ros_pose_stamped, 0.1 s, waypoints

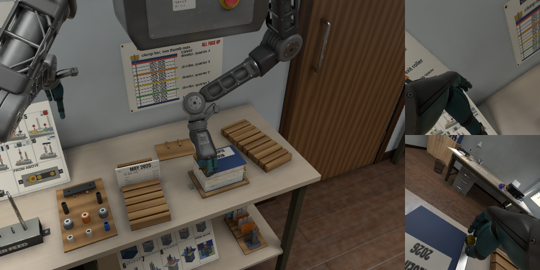R 3 -53 113, 1 3 -100, -100 4 -1, 27, tips 13 26 124, 24 68 126, 6 67 125, -10 41 62. L 284 347 295, 0 0 -100, -100 0 0, 96, tips 15 12 123, 21 -106 124, 4 -106 125, -13 -107 122. Base. Camera -777 295 915, 73 -31 -61, -39 -92 0
right_pose: {position: {x: 0.0033, y: -0.0526, z: 0.1129}, orientation: {x: -0.694, y: 0.720, z: 0.007, w: 0.016}}
right_gripper: {position: 0.0271}
right_thumb: {thumb_x: 0.0133, thumb_y: 0.0256, thumb_z: 0.1241}
right_index: {index_x: 0.0240, index_y: 0.0683, index_z: 0.1258}
right_middle: {middle_x: 0.0061, middle_y: 0.0672, middle_z: 0.1246}
right_ring: {ring_x: -0.0100, ring_y: 0.0413, ring_z: 0.0616}
left_pose: {position: {x: 0.2841, y: 0.3474, z: 0.2952}, orientation: {x: -0.707, y: 0.707, z: 0.000, w: 0.001}}
left_gripper: {position: 0.0960}
left_thumb: {thumb_x: 0.0151, thumb_y: 0.0120, thumb_z: 0.1231}
left_index: {index_x: 0.0211, index_y: -0.1057, index_z: 0.1242}
left_middle: {middle_x: 0.0040, middle_y: -0.1062, middle_z: 0.1253}
left_ring: {ring_x: -0.0125, ring_y: -0.1069, ring_z: 0.1215}
base: {forward: 0.0000, left: 0.0000, turn_left: 0.000}

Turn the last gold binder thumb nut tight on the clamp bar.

right_pose: {position: {x: 0.0037, y: -0.0508, z: 0.1117}, orientation: {x: -0.853, y: 0.521, z: 0.011, w: 0.014}}
right_gripper: {position: 0.0266}
right_thumb: {thumb_x: 0.0148, thumb_y: 0.0272, thumb_z: 0.1245}
right_index: {index_x: 0.0240, index_y: 0.0648, index_z: 0.1258}
right_middle: {middle_x: 0.0061, middle_y: 0.0654, middle_z: 0.1252}
right_ring: {ring_x: -0.0100, ring_y: 0.0404, ring_z: 0.0644}
left_pose: {position: {x: 0.2842, y: 0.3474, z: 0.2953}, orientation: {x: -0.707, y: 0.707, z: 0.000, w: 0.000}}
base: {forward: 0.0002, left: 0.0002, turn_left: -0.001}
